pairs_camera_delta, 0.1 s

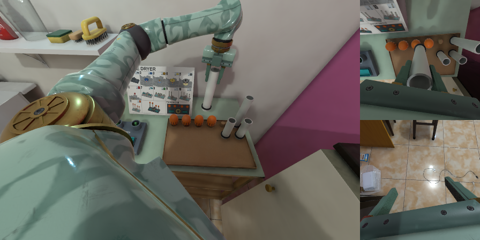R 95 1024 265, -4 97 22, -97 1 -23, 110. L 141 -174 533, -2 65 76, 94 28 -22, 40. Base. Head 50 49. Camera 1390, 0 -66 -75

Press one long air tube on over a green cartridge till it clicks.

R: position x=+0 y=+0 z=+0 | L: position x=-58 y=-3 z=-5 rotation rx=+0.0 ry=-2.7 rz=-1.6 grip=-10
